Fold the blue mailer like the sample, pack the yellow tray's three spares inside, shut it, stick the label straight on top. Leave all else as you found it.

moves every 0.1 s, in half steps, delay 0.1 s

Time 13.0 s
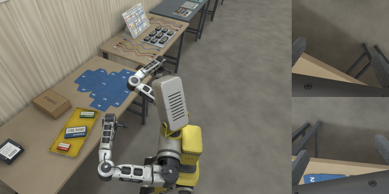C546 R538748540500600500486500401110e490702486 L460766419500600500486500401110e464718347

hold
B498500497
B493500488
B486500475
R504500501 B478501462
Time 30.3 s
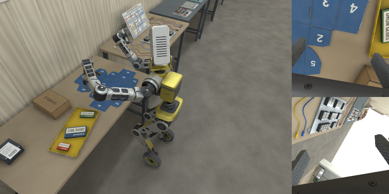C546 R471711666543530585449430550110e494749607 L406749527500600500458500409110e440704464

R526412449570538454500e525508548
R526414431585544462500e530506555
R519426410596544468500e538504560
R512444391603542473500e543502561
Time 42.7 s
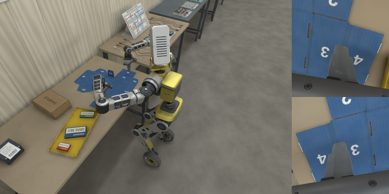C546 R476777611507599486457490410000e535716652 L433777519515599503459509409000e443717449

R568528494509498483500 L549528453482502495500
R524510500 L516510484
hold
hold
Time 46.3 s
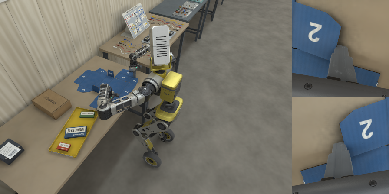C546 R487791607507598484457489410000e542723654 L444791514517598505460511409000e447722442

R490458474484502498500 L511460524508496485500
R483456463480504501500 L517456537514496486500
R477456450477504505500e494490499 L521456548520496487500
R474468444472506510500e492498497 L526468556524496485500
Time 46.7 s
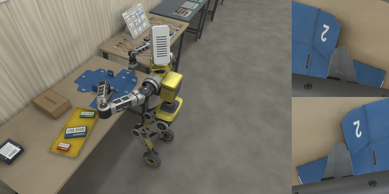C546 R484782601507596472456478413000e541721654 L447782519526596512463522410000e447721442

R472478441470506514500 L526478558528494486500
R474492444468508513500 L528490557532492487500
R474502444470508514500 L526502554532492487500
R476514444469506516500 L526514554530494486500
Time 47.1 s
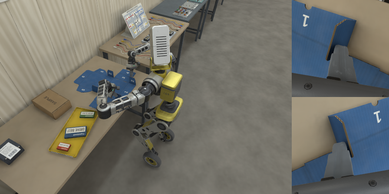C546 R479779589497588452454456423000e541723654 L452779531534588533470544415000e446722443

R476524446472506514500 L524522556528494486500
R477530450480504509500 L521528552520496491500
R478534456491502505500 L518534543511498496500e481510532
R484538469e471514490 L513540532e483510530
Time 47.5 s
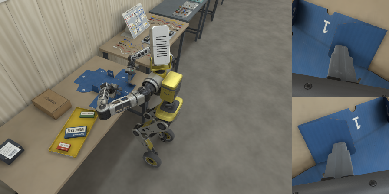C546 R474783578489578439456441433000e539731653 L457783542539578548477559423000e445727445

R490538482 L509538520
R495524491 L505524509
hold
hold
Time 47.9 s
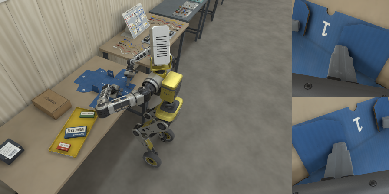C546 R472789574488577438457439433000e534733652 L459789546539577550478561424000e442729449

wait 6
R502500500 L499500496498500500500
R508472517505498495500 L487466478490502502500
R515442537511496492500 L476428456481502505500
R517424547515496492500 L473412448475498506500
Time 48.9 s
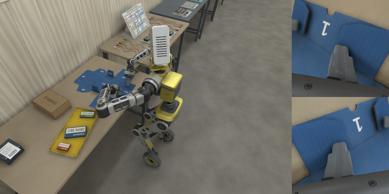C546 R472788575489578439456441432000e535732652 L458787545539579547477558422000e443728448

R514424544518496490500 L479424450469492503500
R490440527528494488500 L488444458462480500500
R465456505538492487540e424434464 L497462463454470499540e493456521
R451466493544492488540 L501472466450464499500
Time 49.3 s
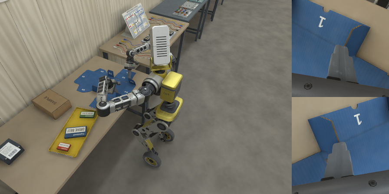C546 R474772584497587451455455423000e535722652 L453770535534589531482539410000e444719446

R451470491544494490540 L500474470452464499500
R469480493529496494513 L501484482470478500500
hold
hold
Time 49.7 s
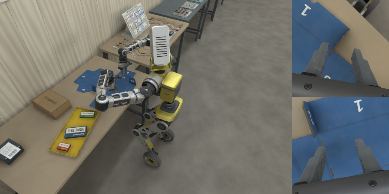C546 R464766582505597478456482412050e517710641 L454765529530595510504509400040e443712451

L500500500
hold
hold
hold
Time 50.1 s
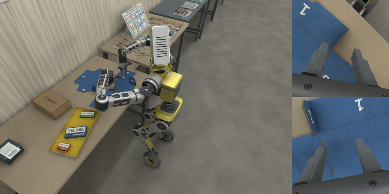C546 R464766582505597478456482412050e517710641 L454765528530595509504508400040e443712451

R471520494510500501500 L502504502493472505500
R443538488518498505512 L503506505486444510503
R432546482521498505500 L503506505486436514500
R434546484521500505527 L505506505486436514507e501478506
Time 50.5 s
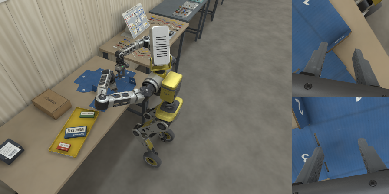C546 R457771581503599486457489410062e511710636 L454766529523597510530503405043e443711451

R443548488519500505500 L506504501486434514500
R455554489515500506518 L506504499486434514507
R475562494 L510504498486434512500e499474518
R492566499502500502507 L511506496486436512507e500468526
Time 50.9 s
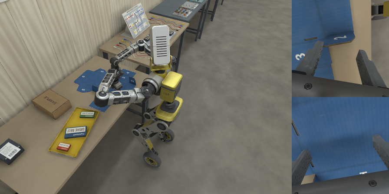C546 R446782578500600499458500409103e500713624 L456767529508599507571499429057e443706454

R500554500 L509520497488450510500e494482525
R500538500 L504536499491466507506
R500528500 L500556498495482503500
R500522500 L496564501
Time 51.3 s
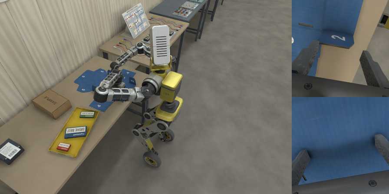C546 R445792578500600499458499409110e499719623 L457771529501600501589500455070e442702459

R500520500 L490548501498498498500
L482540499
L475526502
R500520500498500498500 L471512506
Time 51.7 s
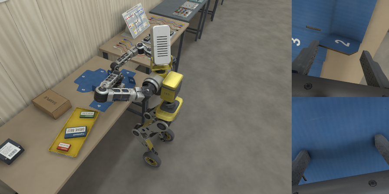C546 R445793578499600500458500409110e498719623 L454774531495600504590507458070e441704460

L462498511
L453486519e497492518
L439482527
L435490531
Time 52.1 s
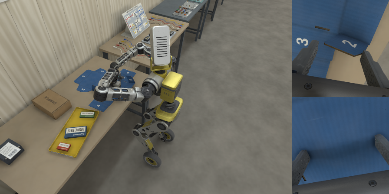C546 R445793578500600500457500410110e498720623 L446772534500600500591500458071e440704463

L433502530
L435514529
L442524526
L450530521
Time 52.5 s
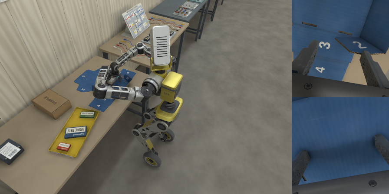C546 R445793578500600500457500410110e498720623 L433771540501600500591499458070e438704468

L463530515
L476522509
L483494504
L481470505e503484505
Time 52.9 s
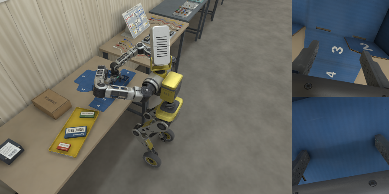C546 R445793578500600500457500410110e498720623 L427774543501600500591499458070e437706473

L448468523e500484524
R502520498 L417484540502500500540
L400496548500500500500
L404498544
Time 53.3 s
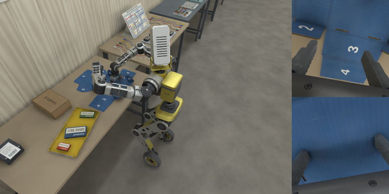C546 R445793578500600500457500410110e498719623 L414769548501600500591500458091e437705478

L439500527
L478502511
hold
hold
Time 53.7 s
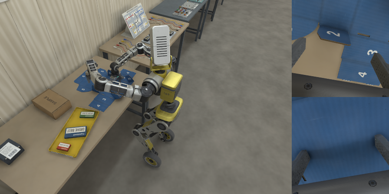C546 R445793578500600500457500410110e498719623 L404768553500600500591500458110e436707489

hold
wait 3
L496504501
hold
L496502501
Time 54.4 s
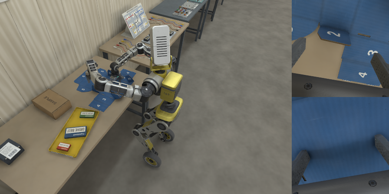C546 R445793578500600500457500410110e498719623 L404768553500600500591500458110e436707489

hold
hold
L500526502
L500550502
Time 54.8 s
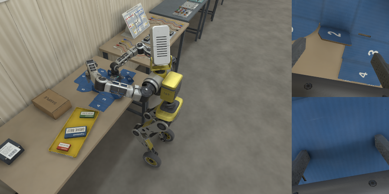C546 R445793578500600500457500410110e498719623 L404769553500600500591500458110e436708489

L498560502
L500552502
L510526498500502500500
L520500491
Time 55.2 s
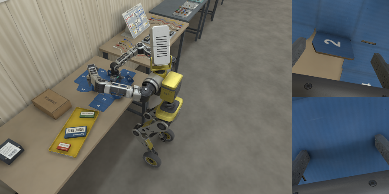C546 R445793578500600500457500410110e498719623 L404780554500600500591500458110e435713490

L526478486500502500500
L535470481e505474468
L548472477e508470463
L557478472497500493500
